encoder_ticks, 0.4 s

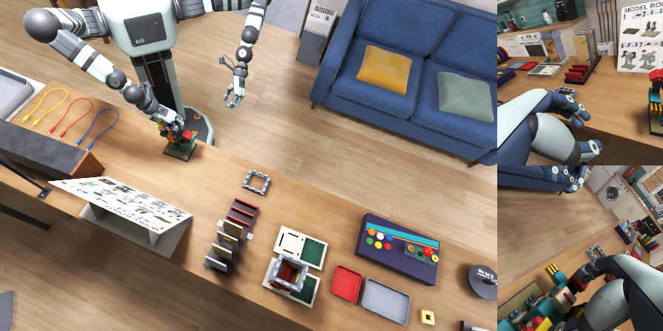R joints 133 17 32 112 5 -6 -49, 470 -28 199, -7 3 -100, 59 81 -2, 67, tips 12 -2 104, 20 77 105, 5 78 105, -8 34 55. L joints 119 82 54 127 33 6 -36, 450 222 201, 0 -58 -82, -100 -1 1, 26, tips 13 -20 104, 20 -59 105, 5 -58 105, -8 -34 55. Torso joints 770. Base. Camera 1175 -60 1154, -39 23 -89, 40 92 6
3560,2239,2413,3322,2107,1982,1492,67,12,-2,104,20,77,105,5,78,105,-8,34,55,3397,2976,2668,3493,2423,2118,1635,26,13,-20,104,20,-59,105,5,-58,105,-8,-34,55,770,0,0,2048

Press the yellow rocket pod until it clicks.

3534,2246,2404,3325,2092,2007,1473,52,15,5,105,20,77,105,5,77,105,-8,34,55,3397,2970,2669,3488,2423,2116,1638,26,13,-20,104,20,-58,105,5,-59,105,-8,-34,55,769,0,0,2048
